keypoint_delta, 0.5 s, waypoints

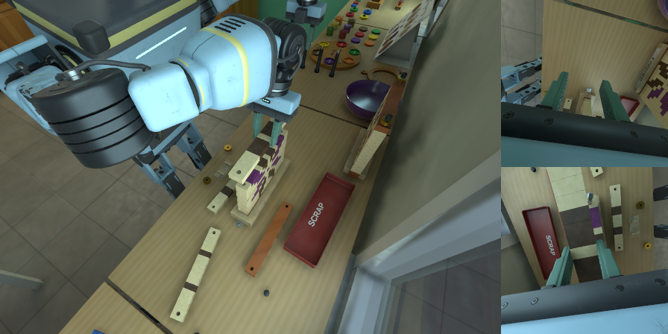R 27 404 378, -10 98 -17, -86 0 51, 35. L 163 389 798, 0 100 0, 86 0 -51, 48. Base. Camera 733, -2 81 58, 100 2 0

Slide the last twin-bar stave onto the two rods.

R503510553491500505508500495 L500500500501500499501500499 B500500500
